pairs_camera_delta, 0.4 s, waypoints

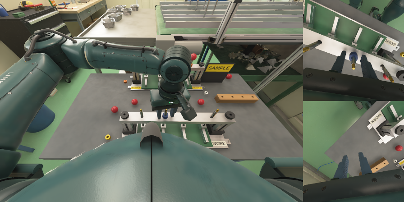R 458 47 275, 0 62 78, -87 -38 30, 28. L 53 51 382, 0 62 78, -99 13 -10, 40. Base. Head 0 52. Camera 477, 0 -62 -78

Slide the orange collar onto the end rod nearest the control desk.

R: position x=+0 y=+0 z=+0 rotation rx=-0.1 ry=+0.0 rz=+0.1 | L: position x=-28 y=-45 z=+10 rotation rx=+2.4 ry=+5.1 rz=+6.3 | base forward=+0 left=+0 turn_left=+0.0
